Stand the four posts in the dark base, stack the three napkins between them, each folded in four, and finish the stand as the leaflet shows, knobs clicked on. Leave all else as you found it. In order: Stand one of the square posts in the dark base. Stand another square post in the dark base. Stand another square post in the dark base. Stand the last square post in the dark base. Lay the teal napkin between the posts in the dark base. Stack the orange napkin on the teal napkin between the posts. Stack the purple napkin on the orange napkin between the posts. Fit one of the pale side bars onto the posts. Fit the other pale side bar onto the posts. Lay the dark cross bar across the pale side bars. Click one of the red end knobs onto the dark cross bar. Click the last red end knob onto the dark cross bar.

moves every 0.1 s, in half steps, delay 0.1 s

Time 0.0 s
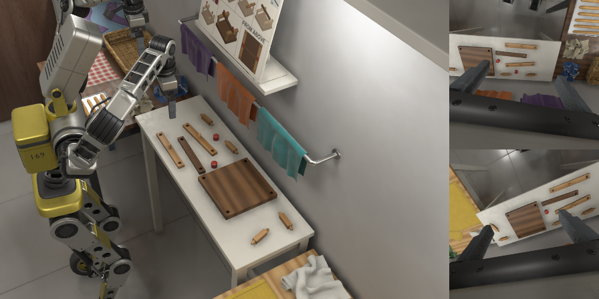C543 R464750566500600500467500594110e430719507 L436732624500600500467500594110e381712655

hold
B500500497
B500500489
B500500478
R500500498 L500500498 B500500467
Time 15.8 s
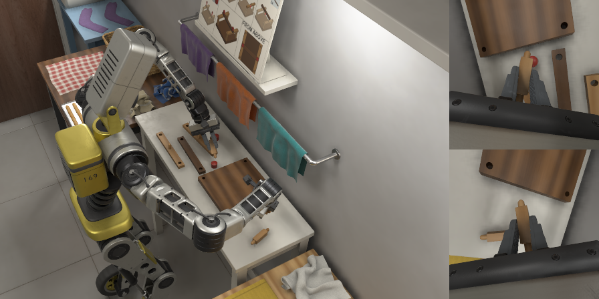C543 R541841536496592539550469581019e499774461 L500842612532591475405533497019e435755665

R491498517494480475500 L508494489527520494500e525480469
R494500515494482475500 L508496489527520494500
R495498518492480475500 L509498491527520494500
R495500518492480475500 L509500491527520494500
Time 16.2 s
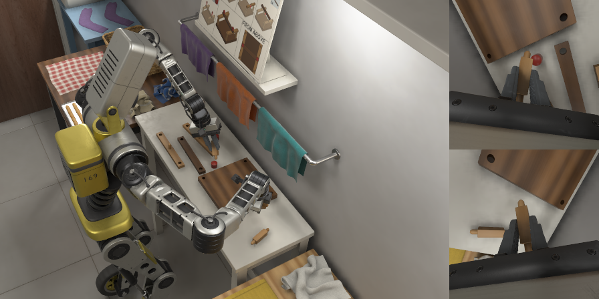C543 R540841539509594534531465589019e498775460 L502841609534593489408536519019e440751659

R497500520492480475500 L511500492527520494500
R497500520492480473500 L514500490527520494500
R497500522494480473500 L516500490527520494500
R499500524494482475500 L518500490525520494500
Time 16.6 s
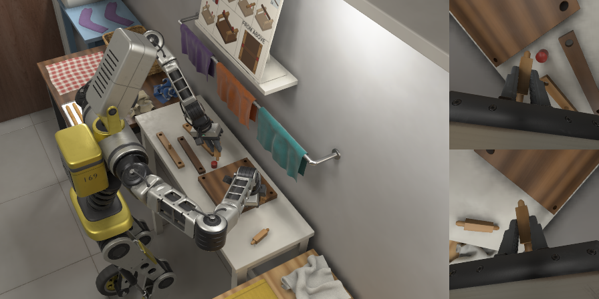C543 R539840543523593530510467594019e500774462 L505841607538592503415534539019e446748650

R500500526492482475500 L517498492525520494500
R502500527492480475500 L519498493527520494500
R503500525492480475500 L521500493527520494500
R504500525494480473500 L522500491527520494500
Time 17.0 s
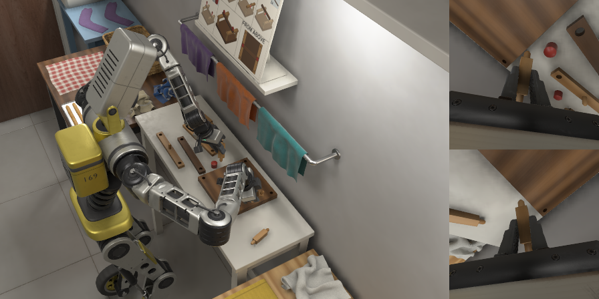C543 R539841549537589529490473596019e503773465 L508841606544589515424528558019e450746641

R504500527494480473500 L521498495527520494500
R506500527492480475500 L523498495527520494500
R508500525492482475500 L525498497527520494500e515516480
R511500522492482475500 L525500497525520494500e515526494
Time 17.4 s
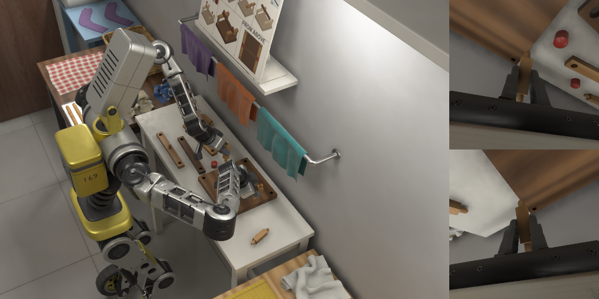C543 R540841555549582530471483594019e506773470 L513841604551582525435517574019e454746632

R511500520492480473500 L522500499525520494500e514526498
R513500520494480475500e508512511 L524498501525520494500e513524496
R516502518495486481500 L524502503521516495500e510524499
R520504517497492490500 L525504506515510496500e510526501
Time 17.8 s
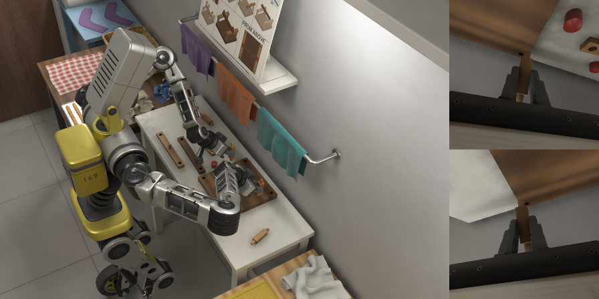C543 R543841559560573533455496589019e509775474 L519840604559574532448505585019e457751631

R527508520499496496500 L531506511e508530511
R533512523 L536512515502502500500e507538519
R535514523 L538516518e506534515
R533512521 L536514517
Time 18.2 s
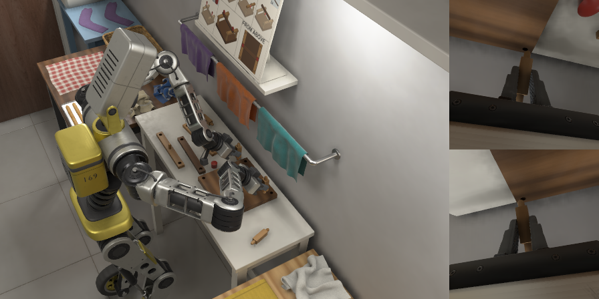C543 R549842564562571535452499588019e512775478 L525842606562571534452499588019e459758633

R528510516 L528510514
R520508513 L521508511e503522507
L511504506e501518510
R504500503 Le499504504
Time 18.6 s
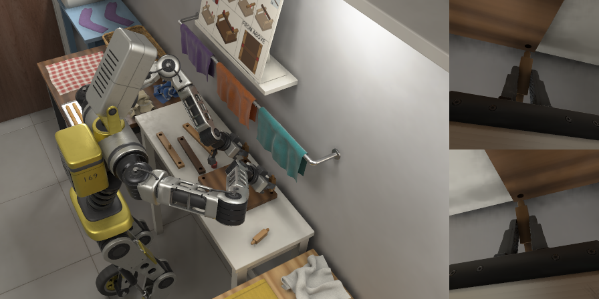C543 R555845567562571535452499588019e514776483 L532845609562571534452499588019e460763635

hold
hold
hold
L500502500
L500504500
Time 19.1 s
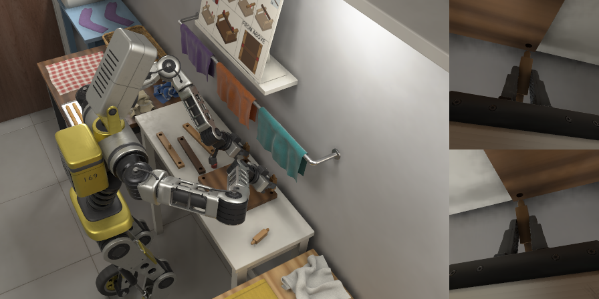C543 R555845568562571535452499588019e514776484 L532845609562571534452500588019e460764635

L500510500
L500512500498500498500
L500512500
L500510500
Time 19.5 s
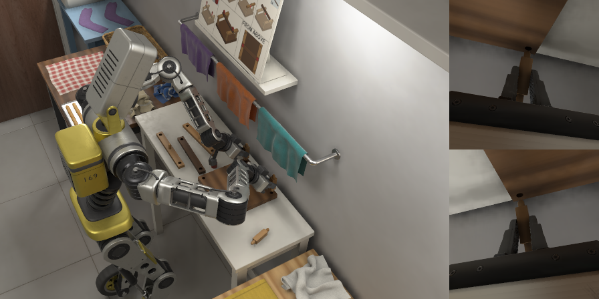C543 R555845568562571535452499588019e514776484 L532847609562571534452500588019e460765635

L500510500
L500512500
L500512500e501516504
L500510500e501522508
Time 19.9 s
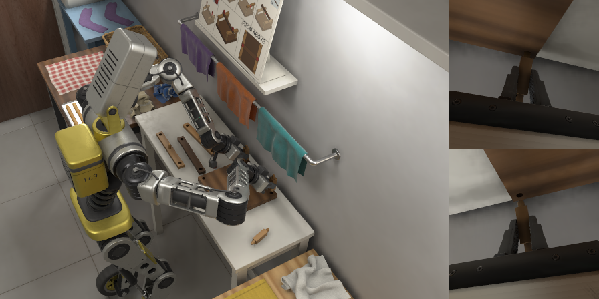C543 R555845568562571535452499588019e514776484 L532849609562571534452501588019e461767635

L502508500e501522508
L500508500e501516504
L500506500e502510500
L500508500500500500500e500506502
